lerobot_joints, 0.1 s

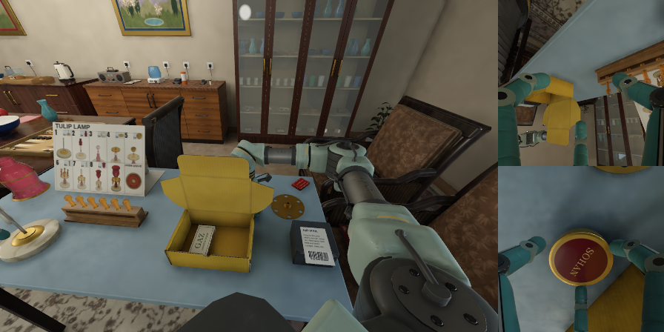R joints 80 56 -88 97 -128 102 52, 497 -345 29, 0 0 -100, -74 67 0, 84, tips 0 -56 147, 41 24 147, -41 24 147. L joints 88 47 -77 64 -91 102 19, 599 263 190, 4 -64 -77, 84 43 -32, 85, tips 0 51 147, 43 -25 147, -43 -25 146. Torso joints 267. Base. Head -37 34. Camera 97 -53 565, 66 -50 -57, -60 -80 0
{"right_j1.pos": 79.8, "right_j2.pos": 56.3, "right_j3.pos": -87.7, "right_j4.pos": 97.2, "right_j5.pos": -128.2, "right_j6.pos": 101.8, "right_j7.pos": 51.8, "right_grip.pos": 59, "right_thumb_x.pos": 0.0, "right_thumb_y.pos": -55.8, "right_thumb_z.pos": 146.8, "right_index_x.pos": 41.0, "right_index_y.pos": 23.8, "right_index_z.pos": 146.6, "right_middle_x.pos": -41.1, "right_middle_y.pos": 23.8, "right_middle_z.pos": 146.6, "left_j1.pos": 87.8, "left_j2.pos": 46.8, "left_j3.pos": -77.3, "left_j4.pos": 63.7, "left_j5.pos": -90.6, "left_j6.pos": 101.8, "left_j7.pos": 19.2, "left_grip.pos": 60, "left_thumb_x.pos": 0.0, "left_thumb_y.pos": 50.9, "left_thumb_z.pos": 146.6, "left_index_x.pos": 43.2, "left_index_y.pos": -25.3, "left_index_z.pos": 146.5, "left_middle_x.pos": -43.2, "left_middle_y.pos": -25.3, "left_middle_z.pos": 146.4, "t1.pos": 266.6, "forward.pos": 0.0, "left.pos": 0.0, "turn_left.pos": 0.0, "pan.pos": -37.0, "tilt.pos": 34.4}

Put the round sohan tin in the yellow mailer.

{"right_j1.pos": 78.4, "right_j2.pos": 56.0, "right_j3.pos": -87.7, "right_j4.pos": 96.6, "right_j5.pos": -128.4, "right_j6.pos": 100.4, "right_j7.pos": 52.2, "right_grip.pos": 53, "right_thumb_x.pos": 0.0, "right_thumb_y.pos": -46.9, "right_thumb_z.pos": 146.7, "right_index_x.pos": 40.1, "right_index_y.pos": 22.5, "right_index_z.pos": 146.6, "right_middle_x.pos": -39.6, "right_middle_y.pos": 23.0, "right_middle_z.pos": 146.6, "left_j1.pos": 87.8, "left_j2.pos": 46.7, "left_j3.pos": -77.3, "left_j4.pos": 63.7, "left_j5.pos": -90.6, "left_j6.pos": 101.8, "left_j7.pos": 19.2, "left_grip.pos": 60, "left_thumb_x.pos": 0.0, "left_thumb_y.pos": 51.5, "left_thumb_z.pos": 146.6, "left_index_x.pos": 42.8, "left_index_y.pos": -25.5, "left_index_z.pos": 146.5, "left_middle_x.pos": -42.8, "left_middle_y.pos": -25.4, "left_middle_z.pos": 146.3, "t1.pos": 266.6, "forward.pos": 0.2, "left.pos": -0.2, "turn_left.pos": 0.0, "pan.pos": -37.0, "tilt.pos": 34.4}
